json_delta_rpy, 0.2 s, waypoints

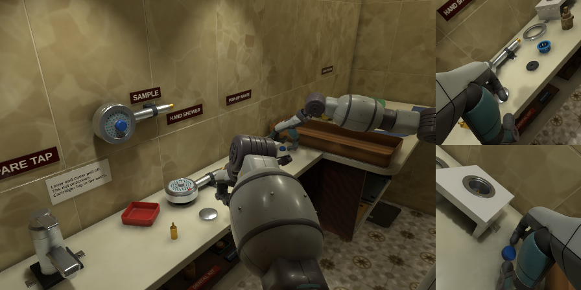R 716 -398 804, 0 0 -100, 100 8 0, 23, tips 24 28 134, 25 89 135, 9 55 92. L 597 196 864, -1 1 -100, -91 42 1, 16, tips 24 -33 134, 26 -84 135, 9 -55 93. Camera 226 749 1348, 55 -73 -39, -80 -60 -2

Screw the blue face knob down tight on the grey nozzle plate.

{"right": {"position": {"x": 0.2, "y": 0.1, "z": -4.0}, "rotation": {"roll": 0.0, "pitch": -0.1, "yaw": 0.0}, "grip": 0.19, "thumb": {"thumb_x": 0.0, "thumb_y": -0.1, "thumb_z": 0.0}, "index": {"index_x": 0.0, "index_y": 0.2, "index_z": 0.1}, "middle": {"middle_x": 0.0, "middle_y": 0.0, "middle_z": 0.1}}, "left": {"position": {"x": -0.2, "y": 0.1, "z": 0.2}, "grip": 0.14, "index": {"index_x": 0.3, "index_y": 0.0, "index_z": -0.2}, "middle": {"middle_x": 0.0, "middle_y": 0.0, "middle_z": 0.1}}}
